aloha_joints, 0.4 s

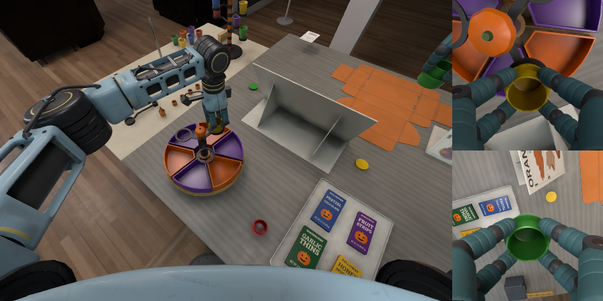R joints 121 67 -93 84 100 -116 73, 456 -420 440, 0 0 -100, 57 -82 0, 20, tips 19 -18 130, 19 18 131, -19 18 131, -19 -18 131. L joints 78 12 -80 68 76 -93 -105, 537 32 192, -1 1 -100, 94 34 -1, 18, tips 19 16 130, 19 -18 130, -19 -18 130, -19 18 130. Torso joints 741. Base. Head 0 57. Camera 124 -2 658, 54 0 -84, 0 -100 0
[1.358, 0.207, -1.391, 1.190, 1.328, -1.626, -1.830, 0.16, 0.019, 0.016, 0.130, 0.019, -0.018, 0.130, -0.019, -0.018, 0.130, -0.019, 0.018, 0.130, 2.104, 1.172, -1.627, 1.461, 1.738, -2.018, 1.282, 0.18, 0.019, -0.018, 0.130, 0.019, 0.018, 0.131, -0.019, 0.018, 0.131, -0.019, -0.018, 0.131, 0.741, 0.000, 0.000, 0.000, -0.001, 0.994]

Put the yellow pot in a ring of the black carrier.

[1.338, 0.202, -1.400, 1.177, 1.314, -1.604, -1.837, 0.03, 0.018, 0.003, 0.125, 0.019, 0.004, 0.120, -0.019, 0.004, 0.120, -0.018, -0.004, 0.120, 2.104, 1.172, -1.627, 1.461, 1.738, -2.018, 1.282, 0.04, 0.018, -0.008, 0.127, 0.020, 0.002, 0.125, -0.018, 0.001, 0.124, -0.018, -0.002, 0.124, 0.741, 0.000, 0.000, 0.000, -0.003, 0.994]
